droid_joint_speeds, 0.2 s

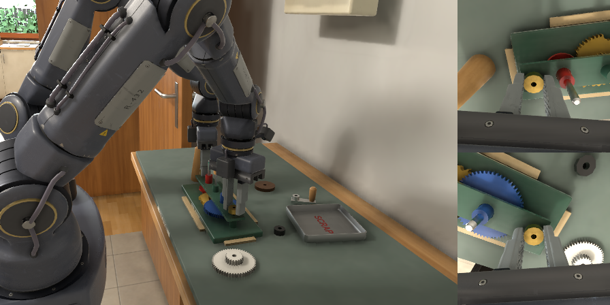R joints -3 36 21 104 -38 56 -158, 437 -96 958, 0 0 -100, 42 -91 0, 24. L joints -50 44 -49 103 16 49 162, 453 121 957, 0 0 -100, -27 -96 0, 23. Torso joints 544. Base. Camera 106 -772 1330, 40 86 -32, 91 -40 5

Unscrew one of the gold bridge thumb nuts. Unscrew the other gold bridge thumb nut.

[0.01, -0.01, 0.00, 0.01, 0.00, -0.01, -0.01, 0.69, 0.00, 0.02, 0.00, -0.02, 0.00, 0.02, 0.04, 0.65, 0.000, 0.000, 0.000, 0.00]
